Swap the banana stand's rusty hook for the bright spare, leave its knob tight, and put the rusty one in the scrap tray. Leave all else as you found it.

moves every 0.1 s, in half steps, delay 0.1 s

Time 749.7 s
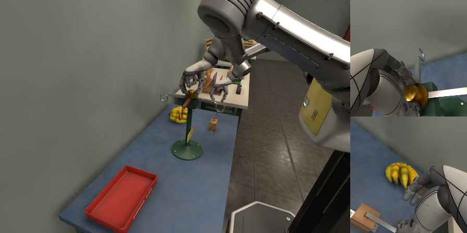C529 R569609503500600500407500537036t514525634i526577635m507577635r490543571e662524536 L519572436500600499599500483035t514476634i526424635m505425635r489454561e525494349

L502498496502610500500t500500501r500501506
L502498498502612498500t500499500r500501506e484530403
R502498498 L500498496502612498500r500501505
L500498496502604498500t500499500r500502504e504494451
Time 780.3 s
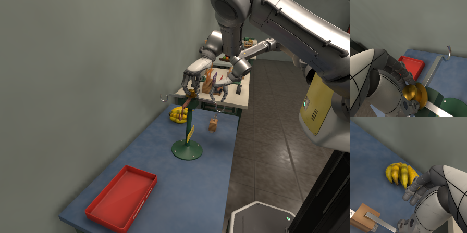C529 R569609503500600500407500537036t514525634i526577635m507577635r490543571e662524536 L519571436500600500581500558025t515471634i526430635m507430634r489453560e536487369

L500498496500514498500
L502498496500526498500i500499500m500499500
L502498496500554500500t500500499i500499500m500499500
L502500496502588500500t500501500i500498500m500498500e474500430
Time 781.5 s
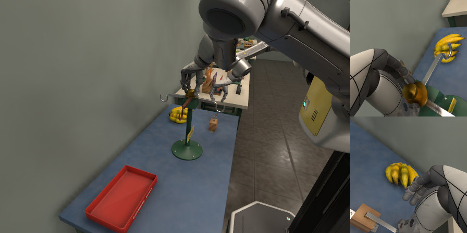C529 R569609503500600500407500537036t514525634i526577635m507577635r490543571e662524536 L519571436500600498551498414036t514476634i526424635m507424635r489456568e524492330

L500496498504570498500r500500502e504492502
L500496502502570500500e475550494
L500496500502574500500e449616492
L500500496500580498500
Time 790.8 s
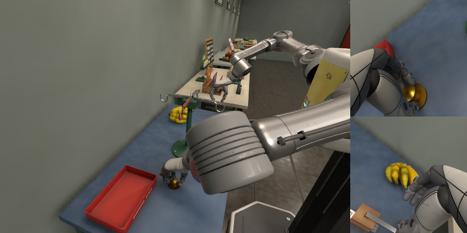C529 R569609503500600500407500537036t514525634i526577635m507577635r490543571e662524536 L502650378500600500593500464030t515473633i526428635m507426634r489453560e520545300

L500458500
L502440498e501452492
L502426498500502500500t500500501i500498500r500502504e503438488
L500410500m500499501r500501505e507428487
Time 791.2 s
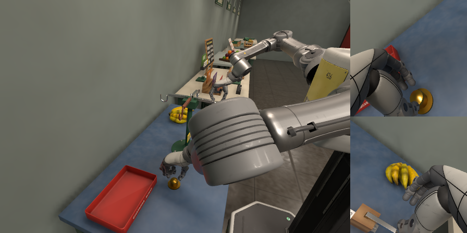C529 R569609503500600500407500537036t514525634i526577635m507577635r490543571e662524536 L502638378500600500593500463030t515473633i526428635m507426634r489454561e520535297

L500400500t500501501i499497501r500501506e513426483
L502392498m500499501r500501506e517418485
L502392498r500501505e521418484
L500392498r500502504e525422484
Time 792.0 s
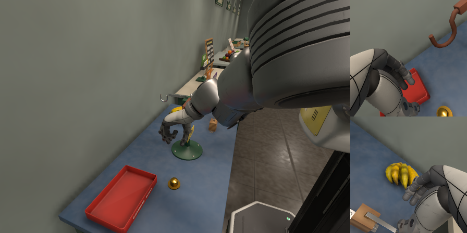C529 R569609503500600500407500537036t514525634i526577635m507577635r490543571e662524536 L502595378500600500593500463033t514474634i525425636m507425635r489457571e530506289

L502394504e536436493
L506398518e527438508
L511408537e515442531
L518430565e497450560
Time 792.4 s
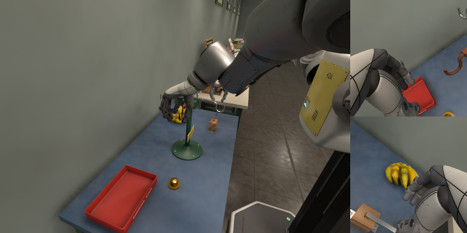C529 R569609503500600500407500537036t514525634i526577635m507577635r490543571e662524536 L503571383500600500593500463033t514474634i525425636m507425635r489457571e538489289

L523456586e483458586
L526478598e477468602
L527492600e475478609
L526498598e479486608
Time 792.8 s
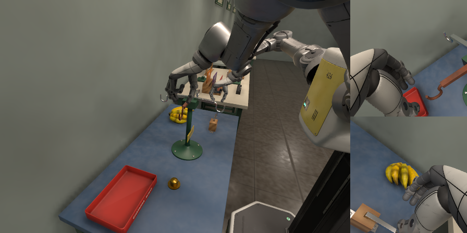C529 R569609503500600500407500537036t514525634i526577635m507577635r490543571e662524536 L507565400500600500593500463033t514474634i525425636m507425635r489457571e535482304

L525504586e482494598
L522516566e485506580
L514530543
L508542521
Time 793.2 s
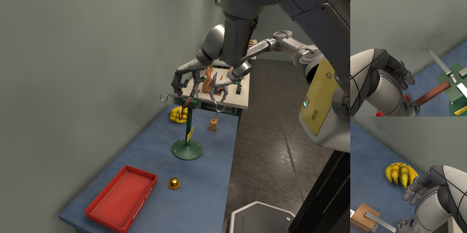C529 R569609503500600500407500537036t514525634i526577635m507577635r490543571e662524536 L512568419500600499593500463033t514474634i525425636m507425635r489457571e531481327

L503548506
L502544498
L502534496
L502518498
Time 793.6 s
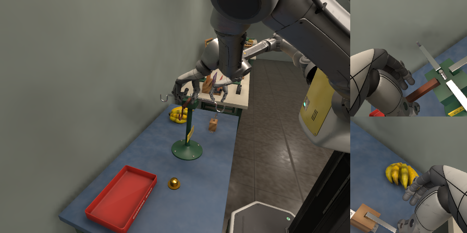C529 R569609503500600500407500537036t514525634i526577635m507577635r490543571e662524536 L513577420500600500593500463033t514474634i525425636m507425635r489457571e528486330

hold
hold
hold
L502498496t500498500i500503500m500502500
Lt501495500i500506500m500505500
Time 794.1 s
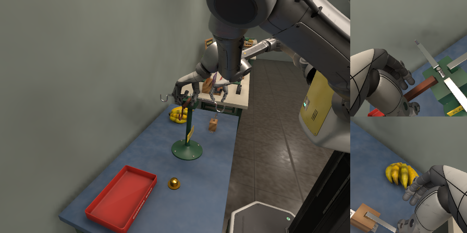C529 R569609503500600500407500537036t514525634i526577635m507577635r490543571e662524536 L513579420500600500593500463032t515474634i525425636m507425635r489457571e527488330

Li500506500
Lt501496500i500506500m500505500
Lt501496500i500506500m500505500
Li500506500m500505500
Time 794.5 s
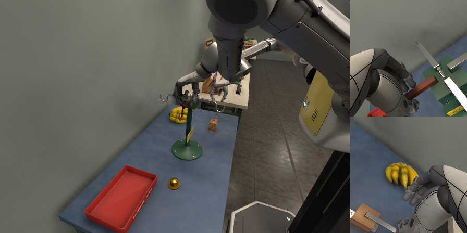C529 R569609503500600500407500537036t514525634i526577635m507577635r490543571e662524536 L513579420500600500593500463020t515468634i525433636m507432635r489457571e527488330

Lt501496500i500506500m500505500
Lt501496500i500506499m500505500
Lt501496500i500507499m500505500
Lt501496500i500501499m500505500
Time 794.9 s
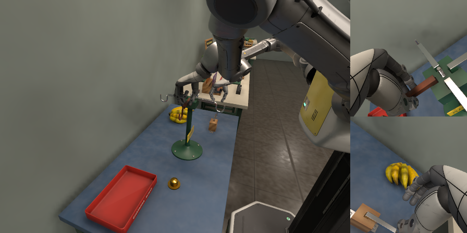C529 R569609503500600500407500537036t514525634i526577635m507577635r490543571e662524536 L513579420500600500593500463010t516464634i526439636m507438636r489457571e527488330

Lt500501500m500503500
Lt501494498i499504498m500502498
Lt501488496i499508498m500505497r500500497
Lt502482494i498510497m500507496
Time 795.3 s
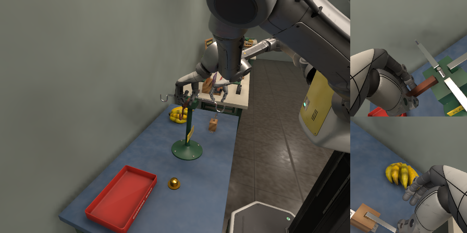C529 R569609503500600500407500537036t514525634i526577635m507577635r490543571e662524536 L513578420500600500593500463009t516464634i526439635m507439635r489457571e527488330

L502494498t502483494r500500497
L502480498t501483495r500500497
L502466496t501484495r500500497e514476497
L502456496t501484495r500500497
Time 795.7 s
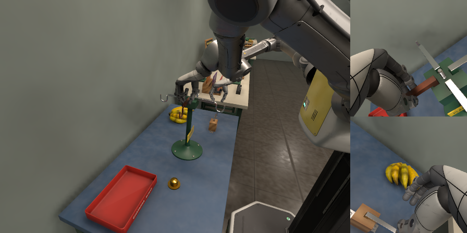C529 R569609503500600500407500537036t514525634i526577635m507577635r490543571e662524536 L513575420500600500593500463007t516463634i526440636m507440635r489457566e528485330

L499456494t501484495r500499497
L487464483500500504500t501484495r500499497
L473478470499500508500t501484495r500499497
L456494454499500510500t501483495r500499498
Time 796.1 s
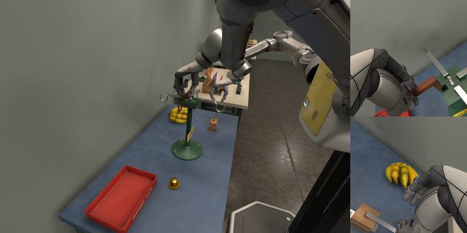C529 R569609503500600500407500537036t514525634i526577635m507577635r490543571e662524536 L511568418498600500593502463007t516463634i526440635m507440635r489456563e530482327

L443504439499500512500t501483495e495520446
L434508429499500516500t501484495r500498499e495524440
L431514426500500518500t501484494e495530438
L432520428502498518500t501484494e495538440
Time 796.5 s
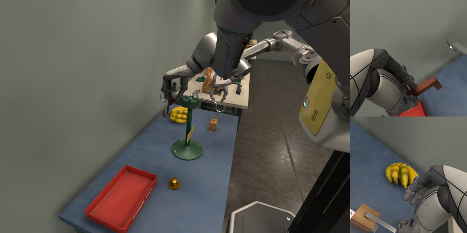C529 R569609503500600500407500537036t514525634i526577635m507577635r490543571e662524536 L495570403486599499592513463007t516463634i526440636m507440635r489454561e530487312

L434530429499498516500t501484494e493544444
L436540433499500516500t501484495e490550453
L440552437499500516500t501484495e487558461
L447566442501498514500t501484495e485562469
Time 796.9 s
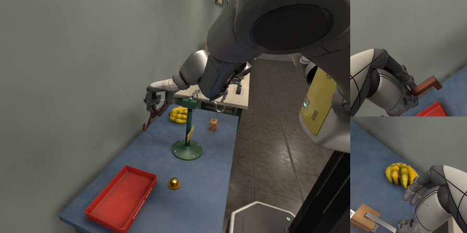C529 R569609503500600500407500537036t514525634i526577635m507577635r490543571e662524536 L480579389474597498590523463007t516463634i526440635m507440635r489453560e528497300

L454576450501498512500t501483495e482566479
L460582455501500510500t501483495e482568481
L462586459501500510500t501483494e481572492
L467590463501498508500t501483494e482572498
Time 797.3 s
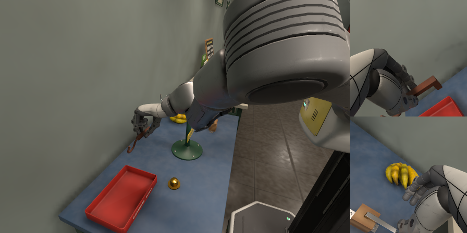C529 R569609503500600500407500537036t514525634i526577635m507577635r490543571e662524536 L470597379467594498588530464007t516463634i526440636m507440635r489453560e525511296

L469590465501498508500t501483494e484572497
L469590465501500510500t501484494e486574501
L469586467501500508500t501484494e488568503
L471578470501500508500t501484494
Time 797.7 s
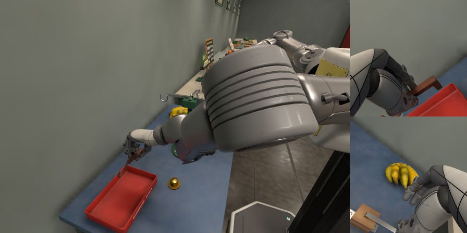C529 R569609503500600500407500537036t514525634i526577635m507577635r490543571e662524536 L462617372462592498587535465007t516463634i526440636m507439635r489453560e522526295

L476564474501500508500t501484495
L484548479t501484495
L491530487500498502500t501484495
L496512494t501483494
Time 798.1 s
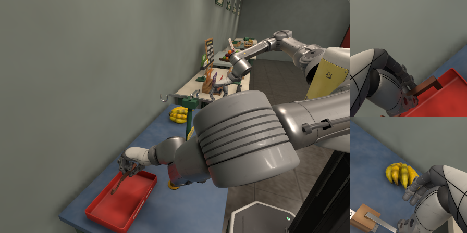C529 R569609503500600500407500537036t514525634i526577635m507577635r490543571e662524536 L458628367459591497586538465007t516463634i526440635m507440635r489453560e521535295

L500500500500500502500t501483494
Lt501483494
Lt501483494
L502498498t501483494
Lt501484494
L504506502t501484494e495502510
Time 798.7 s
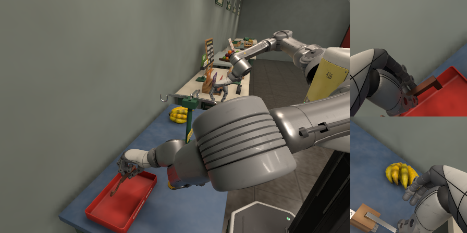C529 R569609503500600500407500537036t514525634i526577635m507577635r490543571e662524536 L457629367458591497585539465007t516463634i526440635m507439635r489453560e521537295

L509516507500498500500t501484494e492512519
L511530507t501483495e492526521
L508542503t501484495e494536519
L504544502t501484495e495538516
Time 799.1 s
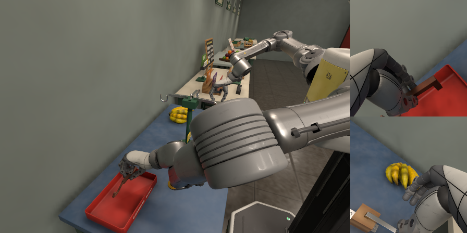C529 R569609503500600500407500537036t514525634i526577635m507577635r490543571e662524536 L458633368458591497586539466007t516463634i526440635m507440635r489453560e520539297

L502538500t501483494e497532514
L502526500t501483494i499508497e497522512
L502520498t501483494
L502510500t501484494
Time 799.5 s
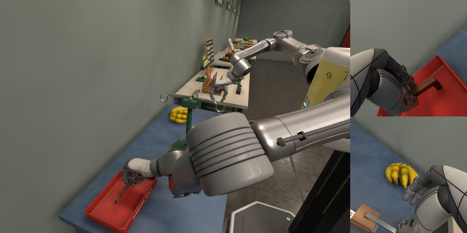C529 R569609503500600500407500537036t514525634i526577635m507577635r490543571e662524536 L459643369458591497586539466007t516463634i526440635m507439635r489453560e520547300

Lt501484494m499508496
Lt501484494
Lt501483495
Lt501483495
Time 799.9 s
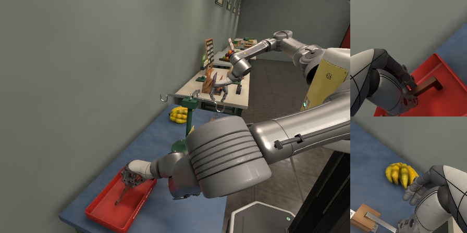C529 R569609503500600500407500537036t514525634i526577635m507577635r490543571e662524536 L459644369458591497586539466007t516463634i526440635m507440635r489453560e520547300

Lt502483495
Lt502483494
Lt502483494
L502496500t502483494
Lt502483494
Lt502483494
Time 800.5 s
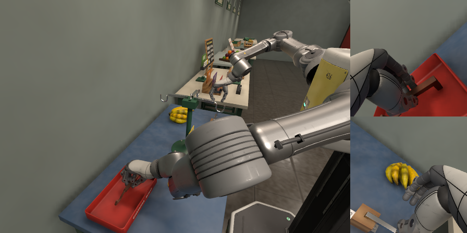C529 R569609503500600500407500537036t514525634i526577635m507577635r490543571e662524536 L459644369458591497586539466007t516463634i526440635m507439635r489453560e520547300

Lt502483494
Rt500502500i500499500m500498500 L502498500t501489497i498505498m499505498
Rt500504499 Lt500497500i500501500m500501500
Rt500501500i500501500m500499500 L502498498t500501500i500499500m500499500
Rt500501500i500501500m500499500 L502498498
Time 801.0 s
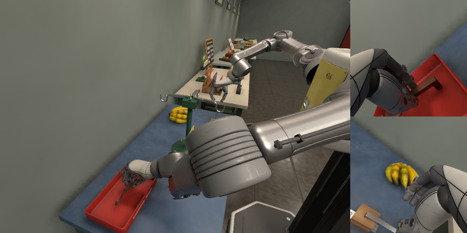C529 R569609503500600500407500537033t515527634i526576635m507575635r490543571e662524536 L459644369458591497586539466009t516464635i527439636m507438636r489453560e520547300

Rt500508499i499496500m500496499r500500499 Lt500500499m500499499
Rt501517496i499492499m500492498r500500497 Lt500500499i500499500
Rt500498500i500500501m500501500r500500501 Lt500503500i500496500m500496500
Ri500502500 Lt499507500i500491500m500492500r500502504
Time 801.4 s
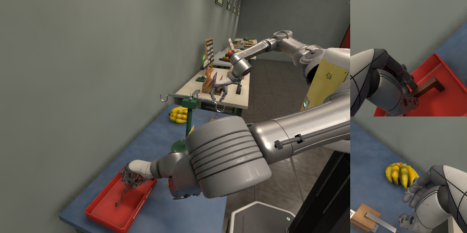C529 R569609503500600500407500537018t517537632i525572635m507570634r490543569e662524536 L459644369458591497586539466013t516466634i526437636m507437635r489453560e520547300

Lt498510500i500488500m500489500r500503507
Lt498510500i499488500m500488500r500503507
Lt499509500i499490500m500490500r500501506
Lt499507500r500500504
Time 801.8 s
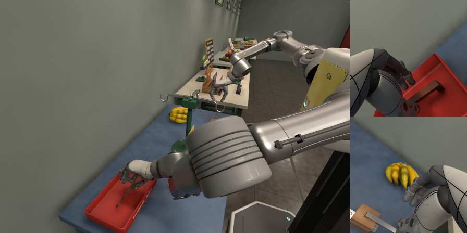C529 R569609503500600500407500537032t515527634i525575635m507575635r490543572e662524536 L459644369458591497586539466039t514478634i526423636m507423635r489457568e520547300

Lt499505500
hold
L502492498502500498500r500500501
L500478498501500494500t500499500
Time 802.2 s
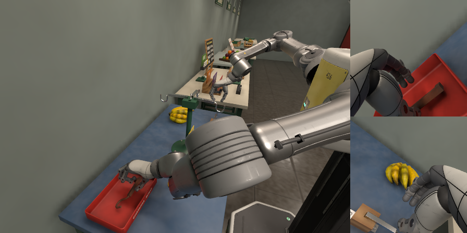C529 R569609503500600500407500537032t515527634i525575635m507575635r490543572e662524536 L459644369458591497586539466047t513483634i525420636m507420635r489457571e520547300

L500458500501502486500t501497500
L500440500500502478500t501496500e499430490
R502502498 L510434501500502476500e502420496
R502518498 L537444507502504474500
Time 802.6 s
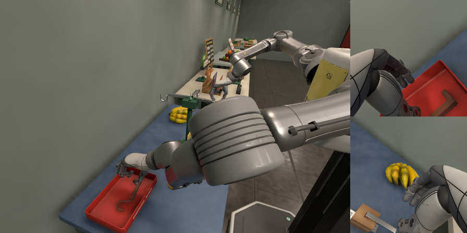C529 R569609503500600500407500537032t515527634i525575635m507575635r490543572e662524536 L460632369471596498590526465044t514480634i525420636m507420635r489457571e520534297

R502536500 L565464512502504474500e509456485
R502556500 L584490517500502478500e505488492
R502570498 L594508520501500484500e500502500
R500576498 L600516522501500484500
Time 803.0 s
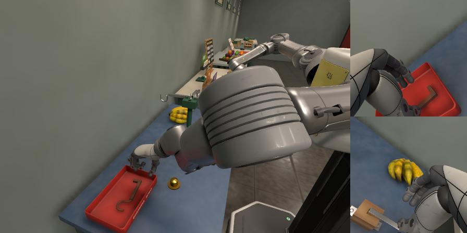C529 R569621503500600500407500537032t515527634i525575635m507575635r490543572e658531537 L477629373487599500592512464043t514479634i525420636m507420635r489457571e522528295

R500570500 L598518522501500484500
R502560500 L590516518499500486500
R502548498 L578514515499502488500e493508515
R502538496 L557510511501502492500e493502517
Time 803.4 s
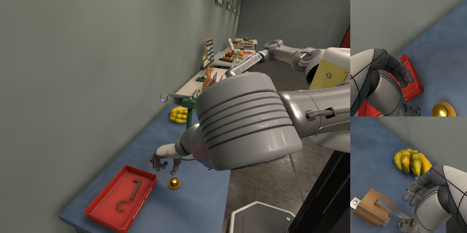C529 R569635503500600500407500537032t515527634i525575635m507575635r490543572e655540537 L497633377497600500593502463043t514479634i525420636m507420635r489457571e521531296

R502528498 L537506507501500494500e495502512
R502514498 L518502502e497500506
Le498502504
L502498498
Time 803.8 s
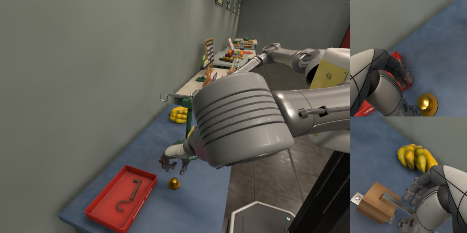C529 R569639503500600500407500537032t515526634i525575635m507575635r490543572e654543537 L502634379500600500593500463043t514479634i525420636m507420635r489457571e520531298

hold
Rt500502500m500498500
Rt501504500i500497500m500496500
Rm500496500
Rt501503500i500497500m500496500
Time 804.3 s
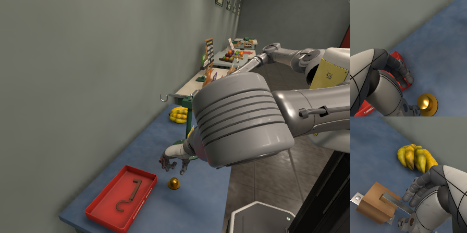C529 R569639503500600500407500537028t515529634i525573635m507572635r490543572e654543537 L502634379500600500593500463043t514479634i525420636m507420635r489457571e520531298

Rt500503500i500497500m500496500
Ri500497500m500496500
Rt500503500i500497500m500496500
Ri500497500m500496500
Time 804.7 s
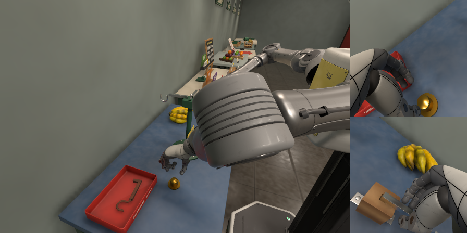C529 R569639503500600500407500537020t516532634i525569635m507567635r490543572e654543537 L502634379500600500593500463043t514479634i525420636m507420635r489457571e520531298

Rt500503500i500497500m500496500
Rt500503500i500497500m500496500
Ri500497500m500495500
Rt500503500i500497500m500495500
